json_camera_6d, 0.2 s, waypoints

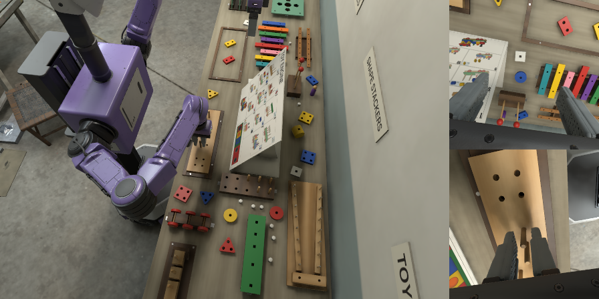R -95 -29 1041, 0 49 87, -99 -13 7, 22. L 108 -476 1019, -1 50 87, 14 -86 49, 94. Base. Camera 950, 1 -50 -87
{"right": {"position": [-0.095, -0.029, 1.041], "rotation": [-0.151, 0.860, -0.488, -0.989, -0.133, 0.070], "gripper": 0.022}, "left": {"position": [0.108, -0.476, 1.019], "rotation": [-0.990, -0.129, 0.064, 0.144, -0.859, 0.492], "gripper": 0.094}, "base": [0.000, 0.000, 0.000]}

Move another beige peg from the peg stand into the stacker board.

{"right": {"position": [-0.094, -0.029, 1.041], "rotation": [-0.151, 0.860, -0.487, -0.989, -0.134, 0.070], "gripper": 0.022}, "left": {"position": [0.107, -0.477, 1.019], "rotation": [-0.990, -0.129, 0.064, 0.144, -0.859, 0.492], "gripper": 0.094}, "base": [0.000, 0.000, 0.001]}
